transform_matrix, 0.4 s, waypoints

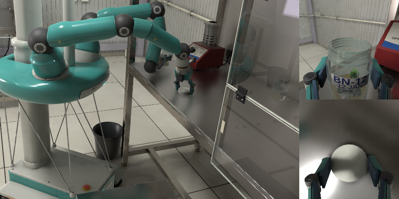R 587 187 773, 7 39 -92, 98 -18 0, 64. L 365 521 813, 0 100 0, 100 0 0, 66. Camera 911 -1287 1414, -29 86 -43, 93 36 9
right matrix: 0.161 0.985 0.068 0.587 0.906 -0.175 0.385 0.187 0.391 0.000 -0.920 0.773; gripper: 0.064
left matrix: -0.001 1.000 0.000 0.365 -0.002 0.000 1.000 0.521 1.000 0.001 0.002 0.813; gripper: 0.066

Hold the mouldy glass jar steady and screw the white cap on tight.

right matrix: 0.161 0.985 0.069 0.587 0.906 -0.175 0.385 0.184 0.392 0.000 -0.920 0.791; gripper: 0.060
left matrix: 0.001 0.996 0.089 0.395 -0.001 -0.089 0.996 0.484 1.000 -0.001 0.001 0.832; gripper: 0.045
